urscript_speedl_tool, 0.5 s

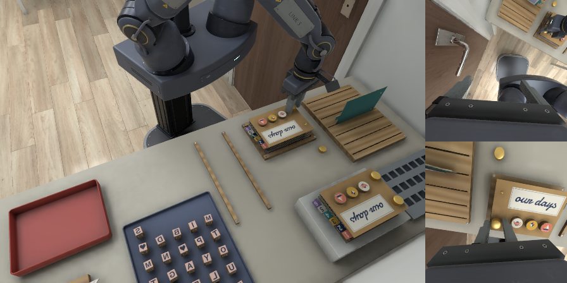R 247 607 579, 0 100 0, -77 0 -64, 28. L 301 312 882, 0 100 0, -70 0 -71, 110. Base. Camera 668, 0 81 59, 100 -1 0

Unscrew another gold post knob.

speedl(in_tool([0.000, 0.000, 0.000, 0.00, 0.01, 2.21]), a=5) # right
rq_move(190) # right
speedl(in_tool([0.000, 0.000, 0.000, 0.00, 0.00, 0.00]), a=5) # left
rq_move(0) # left
set_base([0.000, 0.000, 0.000])
